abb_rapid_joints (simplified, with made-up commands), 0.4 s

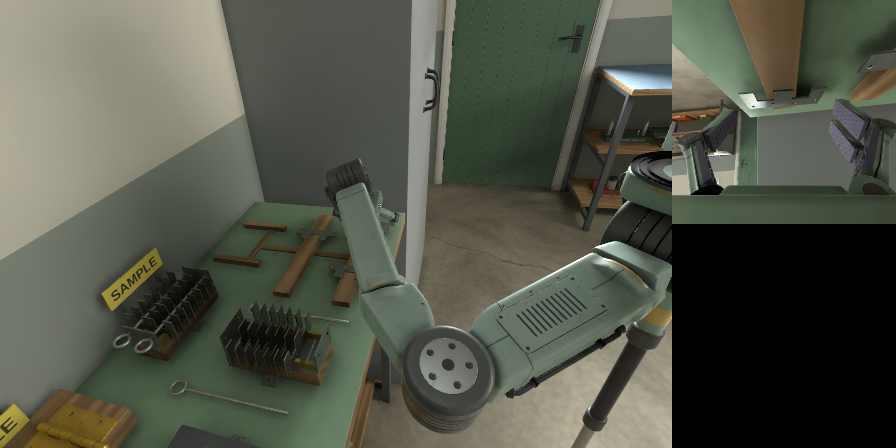R joints -46 80 78 112 77 65 -147, 686 -237 892, 2 -68 -73, 99 -6 9, 112. Torso joints 618. Base. Camera 517 494 1356, 28 -80 -54, -96 -28 -9
MoveAbsJ [-45.7,79.9,77.7,112.0,77.4,65.4,-147.2], v10, fine, tool0;
g_MoveTo 112.3;
Set_torso [618.3];
Set_base [0.0,0.0,0.0];

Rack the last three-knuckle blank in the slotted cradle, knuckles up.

MoveAbsJ [-45.8,78.8,79.4,111.8,78.7,64.4,-146.4], v40, fine, tool0;
Set_base [0.1,0.1,0.0];
